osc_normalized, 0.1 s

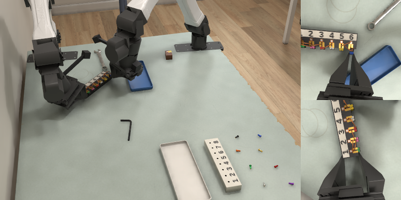R 366 -174 16, -30 25 -92, 62 79 1, 40. L 282 -57 30, -21 -21 -96, -71 70 0, 9. Camera 1439 -38 731, -81 8 -58, 11 99 -2

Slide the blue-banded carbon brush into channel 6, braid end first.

[0.000, 0.000, 0.000, 0.000, 0.000, 0.000, 0.05, -0.002, -0.007, 0.002, -0.007, 0.002, 0.000, 0.88]
